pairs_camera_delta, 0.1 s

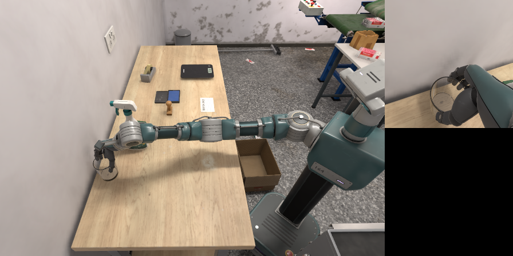R -346 140 858, -27 85 45, -74 -48 47, 70, tips 15 6 124, 21 91 125, 4 91 125, -12 85 122, -27 88 110. Camera 799, 0 -70 -72

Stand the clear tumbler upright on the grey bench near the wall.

position x=+3 y=+5 z=+1 grip=-15 thumb thumb_x=+2 thumb_y=+29 thumb_z=-4 index index_x=+0 index_y=-18 index_z=-1 middle middle_x=+0 middle_y=-9 middle_z=-1 ring ring_x=+0 ring_y=-3 ring_z=+0
